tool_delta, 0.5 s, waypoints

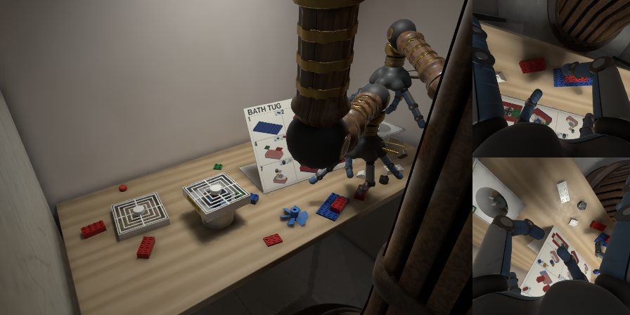R 521 463 1060, 0 100 0, -84 0 -54, 42, tips 0 -31 163, 146 0 157, 0 31 163, -146 0 157. L 375 596 834, 0 100 0, 8 0 -100, 65, tips 0 42 175, 143 0 160, 0 -43 175, -143 0 160. Base. Camera 1432, -1 51 86, 100 2 0

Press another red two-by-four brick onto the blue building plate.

R500500500500500500501t500500501i500500500m500500500r500500500 L545472501501501571501t500501500i504500497m500500500r497500497 B500500500
